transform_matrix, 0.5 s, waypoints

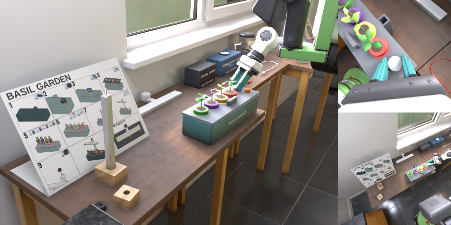R 639 -305 112, 40 37 -84, 68 -73 0, 38. Base. Camera 423 976 604, 33 -83 -44, -93 -38 2
matrix: 0.613 0.681 0.399 0.639 0.572 -0.732 0.370 -0.305 0.544 0.002 -0.839 0.112; gripper: 0.038
base: 0.000 0.000 0.000

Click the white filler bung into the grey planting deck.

matrix: 0.613 0.682 0.398 0.639 0.572 -0.731 0.371 -0.305 0.545 0.000 -0.839 0.112; gripper: 0.052
